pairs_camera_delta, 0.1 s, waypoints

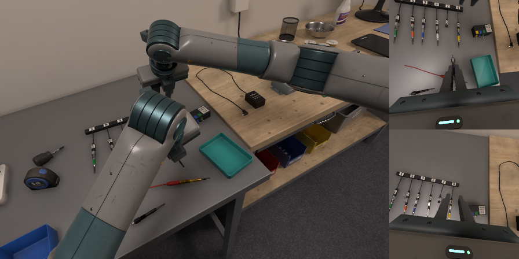R -105 -104 712, -15 33 93, 90 -34 27, 27. L -52 66 578, 1 32 95, 82 -54 17, 7. Camera 548, -5 -70 -71

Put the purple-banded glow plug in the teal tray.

R: position x=+109 y=-54 z=+30 rotation rx=-0.7 ry=-5.3 rz=-5.7 | L: position x=+110 y=-26 z=+31 rotation rx=+0.7 ry=-6.6 rz=+2.9 grip=-7
